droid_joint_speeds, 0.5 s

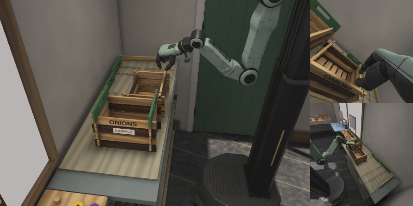R joints -12 -2 135 -28 -87 8, 537 -2 266, 18 -29 -94, 96 -16 24, 6, tips 19 38 149, 21 74 150, 8 53 90, -13 48 79. Torso joints 787. Base. Camera 421 1273 948, 10 -81 -58, -99 -12 -1

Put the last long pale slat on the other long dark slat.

[0.60, -0.02, -0.16, 0.17, 0.31, 0.31, 0.95, 0.000, 0.000, 0.000, 0.000, 0.000, 0.000, 0.000, 0.000, 0.000, 0.000, 0.000, 0.000, 0.000, 0.000, 0.000, 0.000]
